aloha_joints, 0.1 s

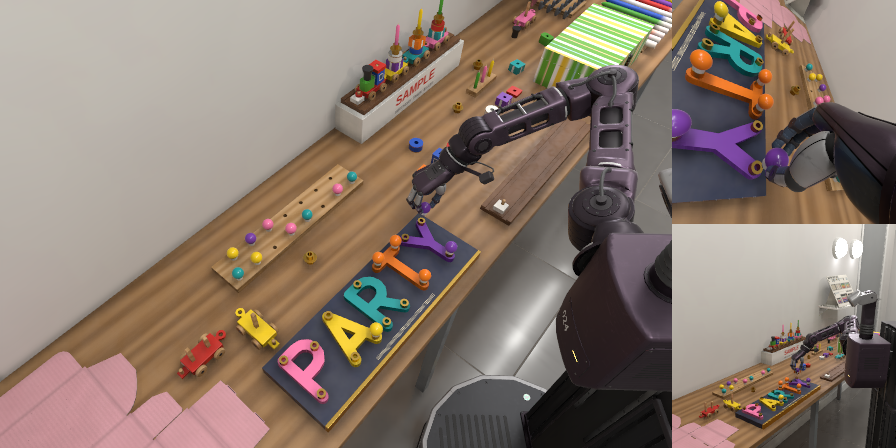R joints 70 114 -90 127 92 -34 -11, 310 -384 102, 1 0 -100, 94 34 1, 18, tips 13 22 104, 20 52 105, 5 54 105, -8 35 48, -18 35 43. Torso joints 645. Base. Camera 486 366 994, 2 -61 -79, -100 -3 -1
[1.226, 1.985, -1.574, 2.210, 1.603, -0.588, -0.188, 0.22, 0.013, 0.022, 0.104, 0.020, 0.052, 0.105, 0.005, 0.054, 0.105, -0.008, 0.035, 0.048, -0.018, 0.035, 0.043, 0.645, 0.000, 0.000, 0.000]

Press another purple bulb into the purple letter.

[1.224, 1.983, -1.577, 2.205, 1.611, -0.586, -0.198, 0.04, 0.014, 0.038, 0.100, 0.018, 0.043, 0.103, 0.005, 0.046, 0.102, -0.008, 0.035, 0.048, -0.018, 0.035, 0.043, 0.645, 0.000, 0.000, 0.000]
